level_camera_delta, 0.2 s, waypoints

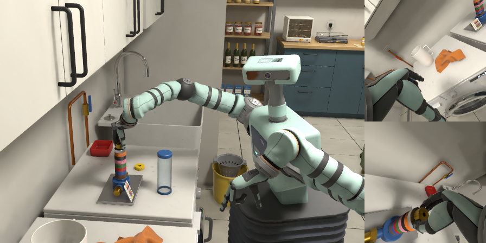R -224 634 1393, 0 100 0, -55 0 83, 27, tips 12 19 105, 20 58 106, 5 59 106. L 165 565 875, 0 100 0, 99 0 16, 61, tips 13 10 103, 13 -89 104, 5 -37 63. Base. Camera 832, 1 36 93, 100 -2 0

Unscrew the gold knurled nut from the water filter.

R500500500500497500497t500499500i500494500m500499500 L500500500500500500499t500500500i500500500m500500500 B500500500
